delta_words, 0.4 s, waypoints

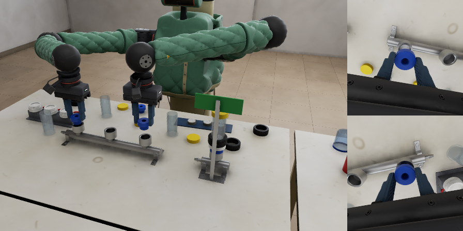R -338 503 927, 1 100 0, -95 1 33, 40. L -92 473 842, 0 100 0, -95 0 32, 40. Base. Camera 612, 0 48 88, 100 -1 0

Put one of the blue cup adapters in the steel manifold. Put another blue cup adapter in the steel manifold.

R right 1 down 18 away 1 tipaway 0 close 11 L right 0 tipaway 0 close 10 B500501500
